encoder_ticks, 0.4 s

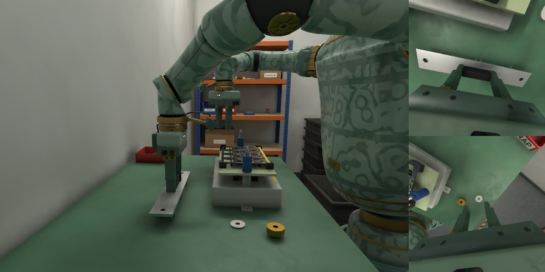R joints 113 57 -106 123 -118 98 -6, 431 -241 131, -1 0 -100, 66 -75 0, 33. L joints 108 14 -120 76 126 -77 74, 568 89 44, 0 0 -100, 8 100 0, 59. Torso joints 250. Base. Camera 498 654 249, 0 -99 -17, -100 0 0
3336,2692,847,3443,709,3169,1978,33,3279,2209,686,2912,3478,1176,2891,59,250,0,0,2048

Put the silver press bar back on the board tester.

3336,2693,847,3444,709,3169,1978,33,3370,2228,708,2948,3566,1097,2914,49,250,0,0,2048
